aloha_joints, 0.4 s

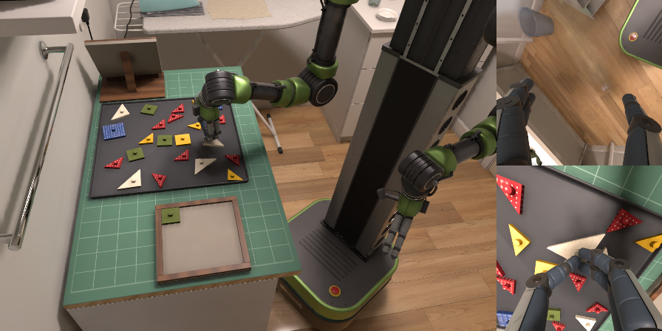R joints 12 -6 117 -41 -102 -109, 399 -361 68, 0 0 -100, 9 100 0, 0, tips 0 -6 145, 12 7 147, -12 5 146. L joints -10 -43 135 0 -109 28, 212 240 21, 37 24 -90, -89 -20 -41, 126, tips 0 75 145, 12 -74 147, -12 -74 147. Torso joints 658. Base. Camera 895 369 870, -47 -50 -73, -76 64 5
[-0.179, -0.751, 2.349, -0.002, -1.897, 0.487, 1.00, 0.000, 0.075, 0.145, 0.012, -0.074, 0.147, -0.012, -0.074, 0.147, 0.209, -0.103, 2.044, -0.714, -1.775, -1.902, 0.00, 0.000, -0.006, 0.145, 0.012, 0.007, 0.147, -0.012, 0.005, 0.146, 0.658, 0.000, 0.000, 0.000]

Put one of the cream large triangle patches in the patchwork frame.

[-0.179, -0.751, 2.348, -0.002, -1.897, 0.487, 1.00, 0.000, 0.075, 0.145, 0.012, -0.074, 0.147, -0.012, -0.074, 0.147, 0.209, -0.097, 2.053, -0.716, -1.788, -1.913, 0.00, 0.000, -0.003, 0.144, 0.012, 0.002, 0.145, -0.012, 0.004, 0.145, 0.658, 0.000, 0.000, 0.000]
